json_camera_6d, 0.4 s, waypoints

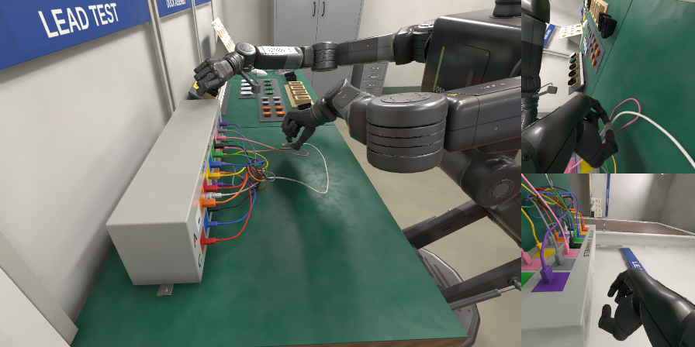R -185 -224 774, -81 59 -1, 16 20 -97, 6, tips 17 32 106, 18 62 108, 6 43 74, -10 40 66, -21 39 59. L 83 -82 814, -53 76 36, 22 54 -81, 5, tips 18 -33 106, 19 -60 108, 6 -45 63, -10 -42 56, -22 -42 51. Base. Camera 431, -2 -83 -56
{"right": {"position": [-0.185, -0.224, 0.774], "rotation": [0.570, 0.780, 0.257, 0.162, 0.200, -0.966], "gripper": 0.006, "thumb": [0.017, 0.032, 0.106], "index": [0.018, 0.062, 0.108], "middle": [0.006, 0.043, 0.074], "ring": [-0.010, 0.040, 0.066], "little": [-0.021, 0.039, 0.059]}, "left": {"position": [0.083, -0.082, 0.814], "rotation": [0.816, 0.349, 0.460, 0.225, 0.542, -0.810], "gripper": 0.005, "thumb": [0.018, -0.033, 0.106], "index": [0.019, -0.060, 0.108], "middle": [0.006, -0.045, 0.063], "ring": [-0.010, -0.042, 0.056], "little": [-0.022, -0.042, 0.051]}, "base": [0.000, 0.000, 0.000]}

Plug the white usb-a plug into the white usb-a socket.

{"right": {"position": [-0.185, -0.224, 0.774], "rotation": [0.570, 0.780, 0.257, 0.162, 0.200, -0.966], "gripper": 0.006, "thumb": [0.017, 0.031, 0.107], "index": [0.018, 0.062, 0.108], "middle": [0.006, 0.043, 0.073], "ring": [-0.010, 0.040, 0.066], "little": [-0.021, 0.039, 0.059]}, "left": {"position": [0.089, -0.062, 0.789], "rotation": [0.627, 0.163, 0.762, 0.659, 0.412, -0.629], "gripper": 0.000, "thumb": [0.018, -0.041, 0.102], "index": [0.020, -0.050, 0.103], "middle": [0.006, -0.045, 0.062], "ring": [-0.011, -0.042, 0.057], "little": [-0.022, -0.042, 0.051]}, "base": [0.000, 0.000, 0.000]}
